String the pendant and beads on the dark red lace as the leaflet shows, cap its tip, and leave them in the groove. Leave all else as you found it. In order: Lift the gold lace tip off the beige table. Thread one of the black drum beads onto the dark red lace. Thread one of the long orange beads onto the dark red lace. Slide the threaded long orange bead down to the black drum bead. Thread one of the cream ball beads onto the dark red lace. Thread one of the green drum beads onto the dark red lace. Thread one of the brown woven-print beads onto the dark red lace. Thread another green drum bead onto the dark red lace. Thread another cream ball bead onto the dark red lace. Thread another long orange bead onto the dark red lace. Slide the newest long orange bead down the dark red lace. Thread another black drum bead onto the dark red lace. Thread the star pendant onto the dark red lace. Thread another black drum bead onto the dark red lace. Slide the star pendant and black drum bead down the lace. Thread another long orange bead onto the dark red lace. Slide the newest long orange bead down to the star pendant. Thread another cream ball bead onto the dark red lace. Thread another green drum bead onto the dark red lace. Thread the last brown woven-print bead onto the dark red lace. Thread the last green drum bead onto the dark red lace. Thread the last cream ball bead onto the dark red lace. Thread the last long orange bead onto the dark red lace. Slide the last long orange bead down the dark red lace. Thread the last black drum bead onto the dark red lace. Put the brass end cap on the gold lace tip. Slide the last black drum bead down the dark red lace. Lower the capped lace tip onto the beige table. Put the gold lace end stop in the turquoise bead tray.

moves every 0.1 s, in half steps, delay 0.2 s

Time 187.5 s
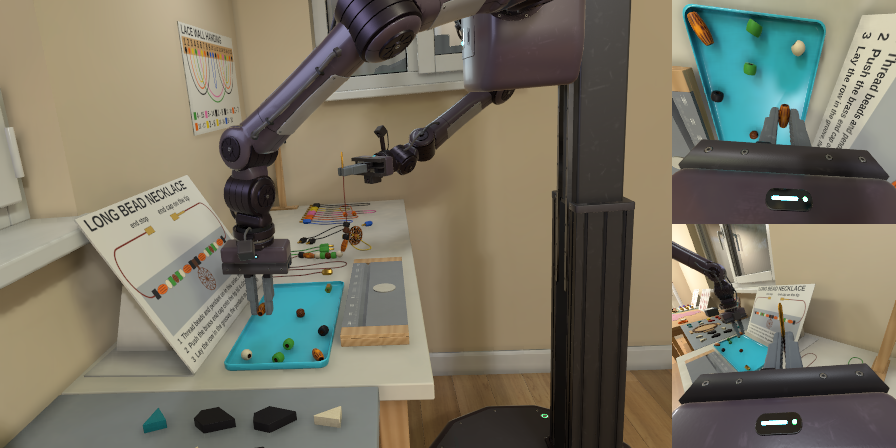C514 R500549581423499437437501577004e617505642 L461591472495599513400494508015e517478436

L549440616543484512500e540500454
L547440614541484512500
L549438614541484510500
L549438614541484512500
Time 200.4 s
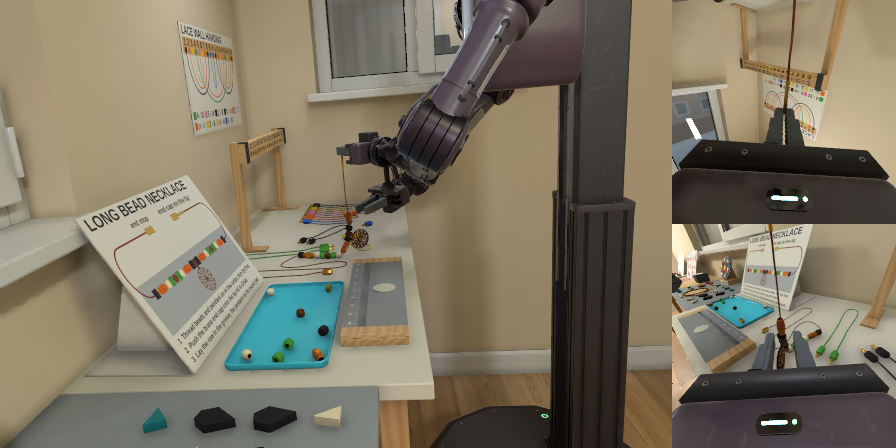C514 R511576590424518438437501578025e617505642 L501536583436500577423499436003e537520457

R493402487487500515500e519478506
R486394483486500517500
R471422469489500513500
R456458460
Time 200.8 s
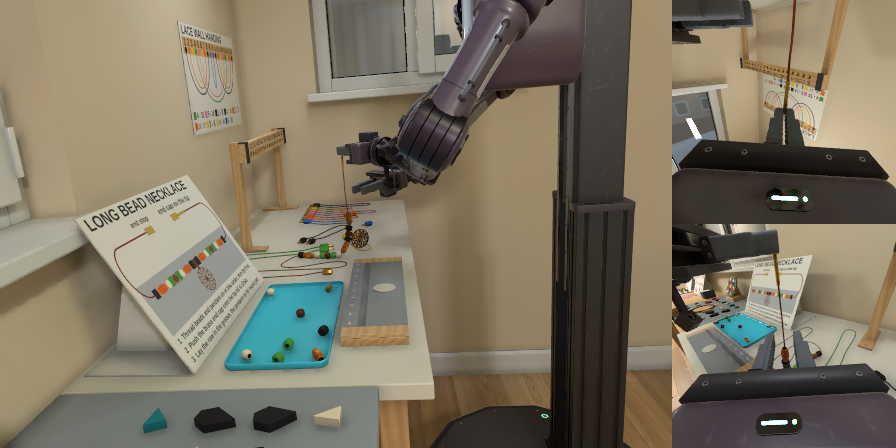C514 R509560589423508437437501578025e621500643 L501536583437500577423499437003e537520457

R460482466498500502500
R476494476500500502475
hold
R502498496500500500500
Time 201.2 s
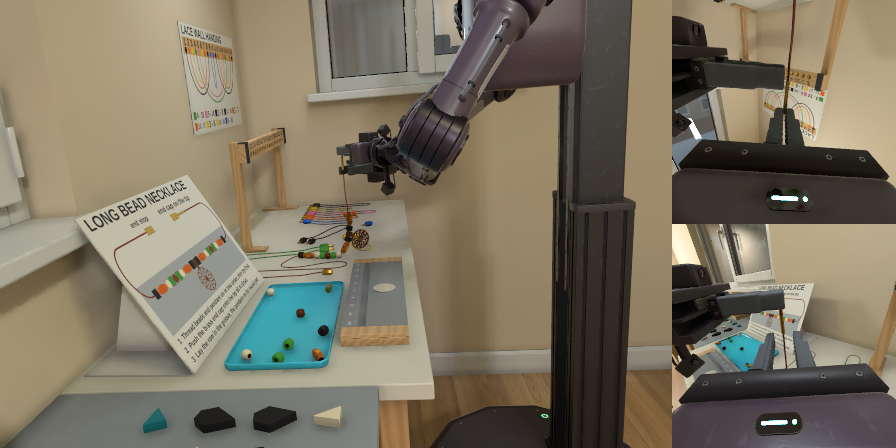C514 R501549582422500437437501578025e618503642 L500536583436500577423499436003e537520457

hold
hold
hold
hold
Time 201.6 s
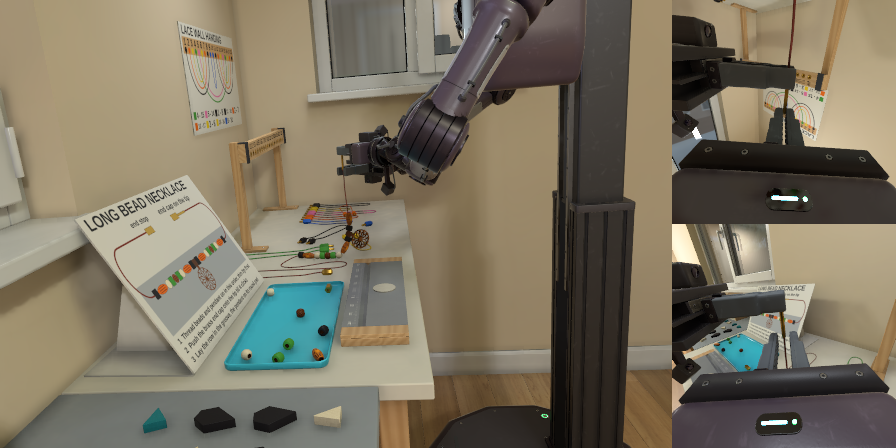C514 R500549581422500437437501578008e617505641 L501536583436500577423499436003e537520457

hold
hold
hold
hold
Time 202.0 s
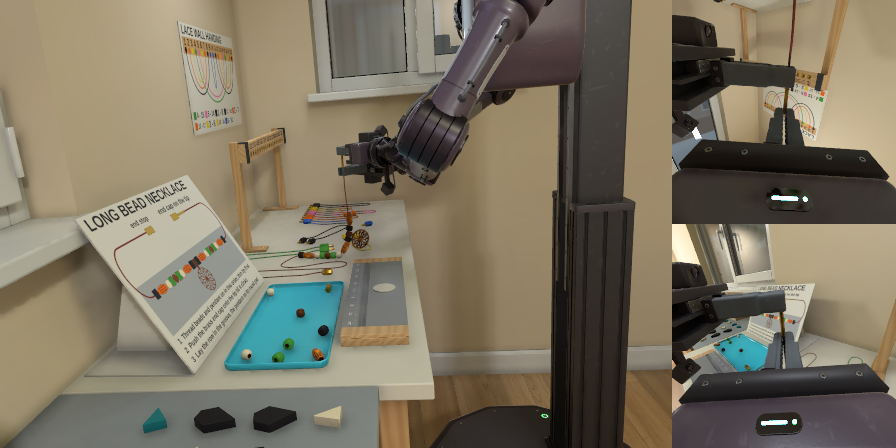C514 R500549581422500437437501578004e617505641 L501536583436500577423499436003e537520457

L502498498500500500510
L502498496500500500509
hold
hold
L502498498
